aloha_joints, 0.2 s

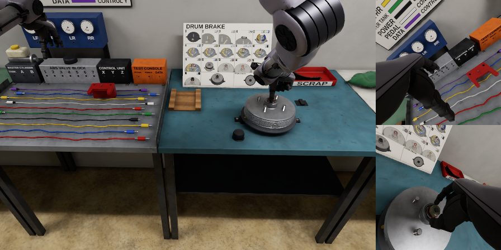R joints -39 36 91 -10 -25 65, 237 -522 120, -1 -1 -100, 88 -47 0, 19, tips 15 23 125, 23 70 125, 5 44 73, -11 40 66, -27 37 59. L joints -28 20 129 9 -62 14, 335 328 260, 0 0 -100, -100 0 0, 96, tips 15 12 123, 26 -105 124, 5 -106 125, -16 -106 122, -40 -102 103. Torso joints 746. Base. Camera -586 -227 635, 78 3 -63, 3 -100 -1
[-0.491, 0.345, 2.245, 0.162, -1.091, 0.241, 1.00, 0.015, 0.012, 0.123, 0.026, -0.105, 0.124, 0.005, -0.106, 0.125, -0.016, -0.106, 0.122, -0.040, -0.102, 0.103, -0.687, 0.625, 1.585, -0.169, -0.435, 1.140, 0.20, 0.015, 0.023, 0.125, 0.023, 0.070, 0.125, 0.005, 0.044, 0.073, -0.011, 0.040, 0.066, -0.027, 0.037, 0.059, 0.746, 0.000, 0.000, 0.000]

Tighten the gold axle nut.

[-0.491, 0.345, 2.245, 0.161, -1.090, 0.241, 1.00, 0.015, 0.012, 0.123, 0.026, -0.105, 0.124, 0.005, -0.106, 0.125, -0.016, -0.106, 0.122, -0.040, -0.102, 0.103, -0.708, 0.699, 1.586, 0.174, -0.274, 0.666, 0.20, 0.015, 0.023, 0.125, 0.022, 0.070, 0.125, 0.005, 0.044, 0.073, -0.011, 0.040, 0.066, -0.027, 0.037, 0.059, 0.746, 0.000, 0.000, 0.000]
